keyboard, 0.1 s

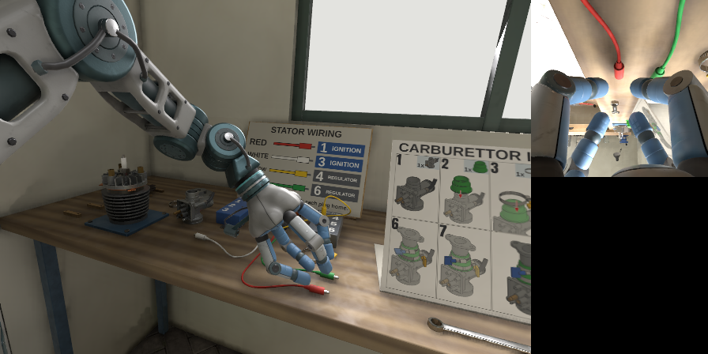R 96 259 419, 65 72 -23, 71 -49 51, 41, tips 0 -30 158, 30 0 158, 0 30 158, -30 0 158. Base. Camera 316, 1 25 97, 100 -4 0

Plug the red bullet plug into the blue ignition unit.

> d3 f7 s1 q1 l2 x7 thumb 0 2 -1 index -6 0 -2 middle 0 -6 -2 ring 5 0 -2
